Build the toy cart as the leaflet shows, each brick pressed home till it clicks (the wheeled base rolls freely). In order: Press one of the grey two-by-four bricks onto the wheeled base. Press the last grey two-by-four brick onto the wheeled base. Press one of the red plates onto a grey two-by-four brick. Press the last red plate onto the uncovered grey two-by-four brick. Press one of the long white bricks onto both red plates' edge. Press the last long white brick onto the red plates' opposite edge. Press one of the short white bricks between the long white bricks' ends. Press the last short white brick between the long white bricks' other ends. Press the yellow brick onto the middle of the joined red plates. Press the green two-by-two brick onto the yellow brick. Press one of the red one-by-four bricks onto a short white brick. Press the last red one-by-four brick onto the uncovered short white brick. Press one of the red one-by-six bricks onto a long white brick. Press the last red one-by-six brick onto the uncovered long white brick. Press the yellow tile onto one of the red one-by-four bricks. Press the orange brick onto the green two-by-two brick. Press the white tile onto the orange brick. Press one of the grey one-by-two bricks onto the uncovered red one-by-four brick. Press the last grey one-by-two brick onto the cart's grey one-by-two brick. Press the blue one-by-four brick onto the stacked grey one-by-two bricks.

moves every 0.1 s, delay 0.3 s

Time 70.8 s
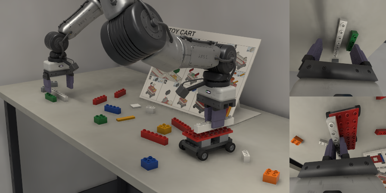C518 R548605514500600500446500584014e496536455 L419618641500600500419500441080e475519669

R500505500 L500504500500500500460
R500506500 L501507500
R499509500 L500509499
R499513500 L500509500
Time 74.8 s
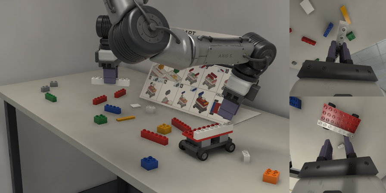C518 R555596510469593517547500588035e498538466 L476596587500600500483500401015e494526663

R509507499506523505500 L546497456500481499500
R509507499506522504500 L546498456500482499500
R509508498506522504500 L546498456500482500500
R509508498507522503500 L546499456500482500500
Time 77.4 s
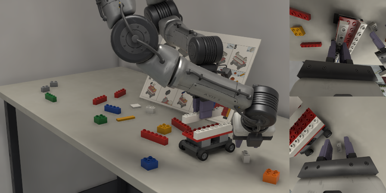C518 R568614507502574567600500497035e495541476 L541603524500600500554500416015e515544601

R501506500 L500507500
R500506500 L500505501
R500505500 L500504500
R500505500 L500505499
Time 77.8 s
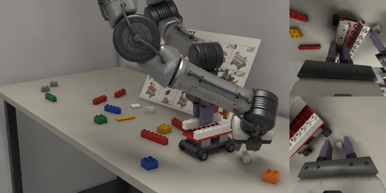C518 R568616507502574567600500497035e497541477 L541607524500600500554500416015e515544600

R500504500 L500509500
R500504500 L500514500
R500503499 L500514500
R500502499
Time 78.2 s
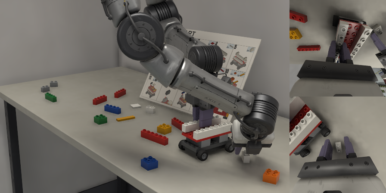C518 R568619507502574567600500497035e499540478 L542609524500600500554500416015e515544599

L500505500
L500500500
L499499500
hold
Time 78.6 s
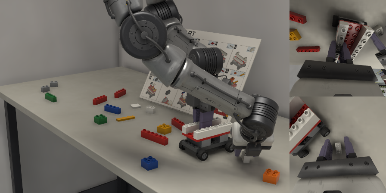C518 R568620507502574567600500497035e500540478 L542610524500600500554500416015e515544599

L500499500
hold
hold
hold
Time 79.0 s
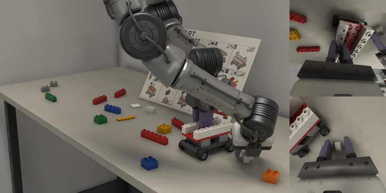C518 R568620507502574567600500497035e500540478 L541610524500600500554500416015e515544599

L501499499
hold
hold
L500499500
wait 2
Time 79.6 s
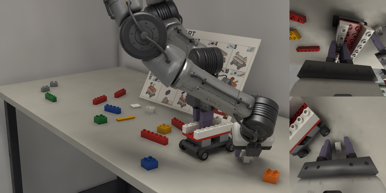C518 R568620507502574567600500497035e500540478 L542610524500600500554500416015e515544599

hold
R500500500500500500464 L500500500500500500521
hold
hold
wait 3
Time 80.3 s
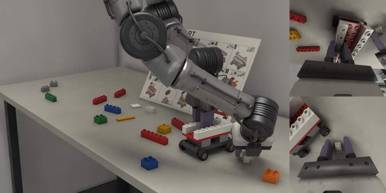C518 R568620507502574567600500497024e500540478 L542610524500600500554500416028e515544599

hold
hold
R500497500 L500495500
R500492500 L500487501
R499482500 L497476508501504498500
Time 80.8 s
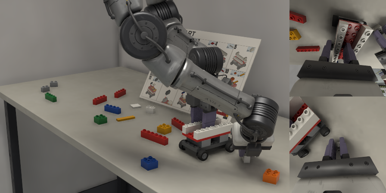C518 R568620507502574567600500497014e500540478 L542610524500600500554500416036e515544599

R498470500500499500500 L493465518503511495500
R491465502499494500500 L488463531505517491500
R482465504498487500500e480504484 L484469542506521488500
R473469506498483500500 L480480549505523487500
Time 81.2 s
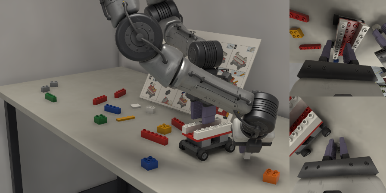C518 R568616507502575567600500497014e496541477 L541604525502600500552500415036e516544602

R466475507498481500500 L478489552504523486500
R462481508498481500500 L477495553503524485500
R460486508497480500500 L477500553502524485500e492480560
R459490508497480500500 L478505552500523486500
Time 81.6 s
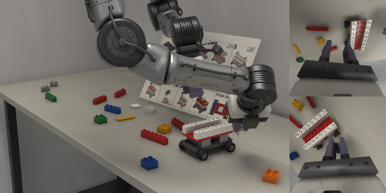C518 R559600508490577563599499516014e484543469 L534590544522598504522499402036e517540627

R458494508497481499500 L478509550498523486500
R463500507498485499500 L478512549497524486500
R470507506499491500500 L477516548496524486500
R482511503 L479521546495522487500
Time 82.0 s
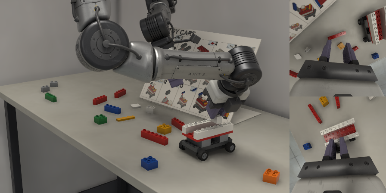C518 R542594512473580554590500544014e475544465 L524590567543590494486500401036e514530652

R492511502500499500500 L480527543495521489500
R499508500 L483531535495516491500
L488534525497509495500
L492531513499504498500
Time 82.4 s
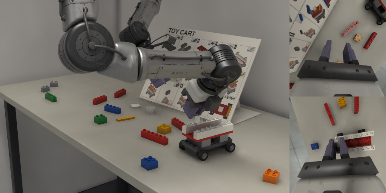C518 R531597514468581549584500554014e470544464 L515598587554579471453500412036e509518668

L498522504
L500512501
hold
hold
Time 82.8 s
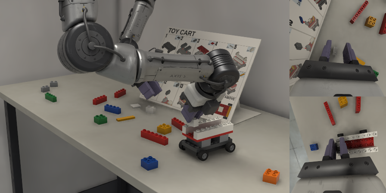C518 R531599514468581549584500554014e470544465 L510612597555574461442500418036e506520668

hold
R500505500 L501500500
R499508500
R499506501
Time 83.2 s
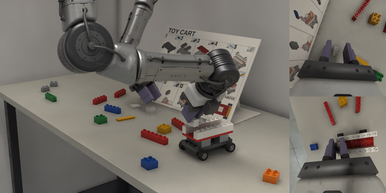C518 R531599514468581549584500554014e470544465 L510614597555574462442500418036e505520667

R499503501
R500503500501500500500
R500503500502500501500
R501503499505500504500
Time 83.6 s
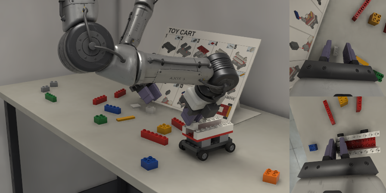C518 R531601514468581549584500554014e471545465 L510614597555574462443500418036e506520667

R501503499507500505500
R501503499506500503500
R500503499502500501500
hold
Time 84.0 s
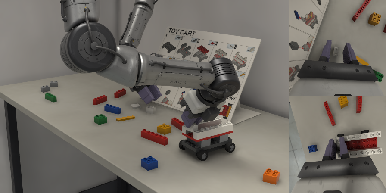C518 R531603514464576555584500554014e472545466 L510614597555574462443500418036e506520667

hold
hold
R500502500
R500503500
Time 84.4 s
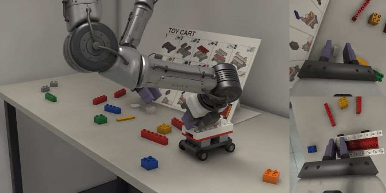C518 R531604514464574556584500554014e473545466 L510614597555574462443500418036e506520667

R500504500500501500500
R500505500
hold
R500502500
